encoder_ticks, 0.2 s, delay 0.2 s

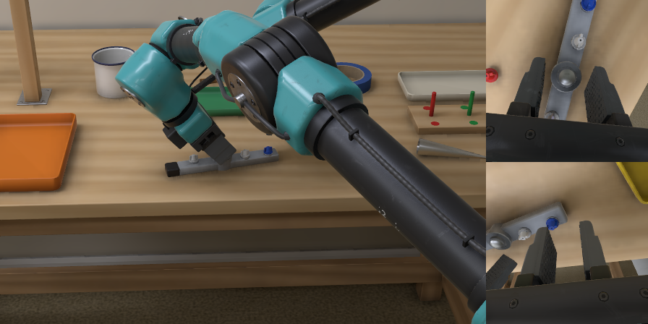R joints -19 61 72 -23 56 67, 745 -35 70, -1 0 -100, -56 -83 0, 28. L joints -7 71 44 19 74 -104, 788 66 42, -17 -59 -79, -96 28 0, 44. Camera -192 767 746, 68 -52 -52, -61 -79 0
1832,2744,2866,1790,2688,2815,28,1974,2856,2554,2260,2886,860,44

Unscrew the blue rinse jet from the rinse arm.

1828,2760,2848,1794,2691,2991,28,1969,2864,2568,2262,2863,858,44
